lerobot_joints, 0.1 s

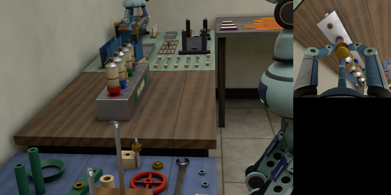R joints 13 34 68 2 71 -133, 575 -137 1062, -1 0 -100, -48 88 0, 36, tips 0 -26 146, 23 13 146, -23 13 146. Torso joints 288. Base. Camera 252 1434 1352, 17 -92 -35, -98 -16 -6
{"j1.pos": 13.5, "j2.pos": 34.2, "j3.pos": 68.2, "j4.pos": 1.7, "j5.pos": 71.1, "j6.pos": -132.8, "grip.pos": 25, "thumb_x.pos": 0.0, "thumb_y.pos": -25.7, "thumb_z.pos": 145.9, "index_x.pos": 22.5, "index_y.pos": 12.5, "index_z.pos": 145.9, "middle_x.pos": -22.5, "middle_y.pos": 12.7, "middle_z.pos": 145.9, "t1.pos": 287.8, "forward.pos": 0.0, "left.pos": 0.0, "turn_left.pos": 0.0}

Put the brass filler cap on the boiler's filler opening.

{"j1.pos": 16.7, "j2.pos": 40.6, "j3.pos": 59.6, "j4.pos": 2.0, "j5.pos": 73.3, "j6.pos": -142.2, "grip.pos": 15, "thumb_x.pos": 0.0, "thumb_y.pos": -13.7, "thumb_z.pos": 141.5, "index_x.pos": 7.1, "index_y.pos": 4.1, "index_z.pos": 139.0, "middle_x.pos": -6.6, "middle_y.pos": 3.9, "middle_z.pos": 138.1, "t1.pos": 287.8, "forward.pos": 0.0, "left.pos": 0.0, "turn_left.pos": 0.0}
